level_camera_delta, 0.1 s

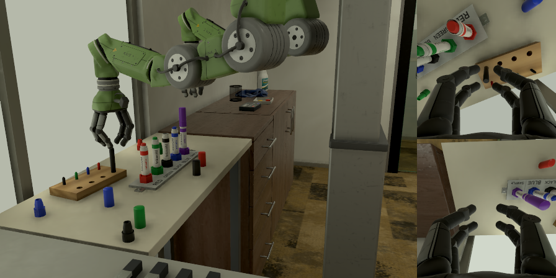R -60 193 1417, 0 100 0, -33 0 -94, 35, tips 18 -26 147, 18 26 146, -18 26 146, -18 -26 146. L -278 279 1058, 0 100 1, -76 0 -65, 23, tips 19 20 147, 18 -20 147, -18 -19 147, -18 19 146. Base. Camera 398, -1 25 97, 100 2 0

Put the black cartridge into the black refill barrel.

R500500500500500500501t500500501i500501501m500501501r500499501 L500506501t500500500i500500500m500500499r500500500 B500500500
